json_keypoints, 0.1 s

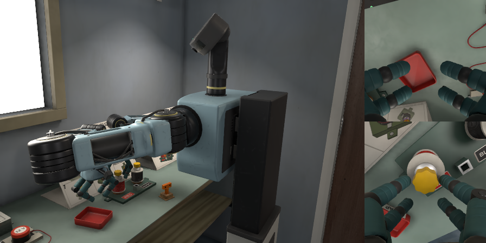R 473 16 104, 0 0 -100, -61 -79 0, 36, tips 18 -26 131, 19 26 131, -19 26 131, -19 -26 131. L 351 242 132, 0 0 -100, 23 97 0, 32, tips 19 24 109, 19 -24 109, -19 -24 110, -19 24 109. Base. Camera -341 834 622, 51 -82 -24, -85 -53 3
{"right": {"points": [472.2, 16.3, 223.5, 489.7, 38.3, 103.5, 455.7, -6.2, 103.5], "thumb": [18.1, -26.2, 131.4], "index": [18.6, 26.0, 131.5], "middle": [-18.6, 25.8, 131.1], "ring": [-18.6, -25.9, 130.9]}, "left": {"points": [351.0, 241.9, 251.6, 357.2, 267.7, 131.7, 345.3, 217.1, 131.4], "thumb": [18.5, 24.0, 109.3], "index": [18.6, -24.2, 109.1], "middle": [-18.6, -24.4, 109.6], "ring": [-18.6, 24.3, 109.2]}, "base": [0.0, 0.0, 0.000]}

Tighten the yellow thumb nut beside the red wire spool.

{"right": {"points": [468.6, 3.7, 223.9, 466.6, 30.9, 103.8, 470.0, -24.8, 104.1], "index": [18.6, 25.9, 131.5], "middle": [-18.6, 25.8, 131.2], "ring": [-18.6, -25.2, 131.3]}, "left": {"points": [351.0, 241.5, 251.5, 357.1, 267.4, 131.6, 345.3, 217.0, 131.3], "thumb": [18.5, 23.9, 109.4], "index": [18.6, -24.5, 109.2], "middle": [-18.6, -24.3, 109.7], "ring": [-18.6, 24.5, 109.3]}, "base": [-0.1, 0.2, 0.000]}
